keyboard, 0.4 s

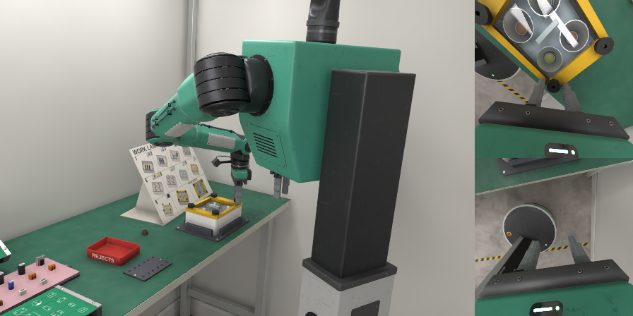R 175 455 1362, 0 100 0, 49 0 87, 56. L 32 539 1515, 0 100 -1, -13 1 99, 34. Base. Camera 635, 1 24 97, 100 -6 0

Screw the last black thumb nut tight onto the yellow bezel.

L> d1 e35 x34
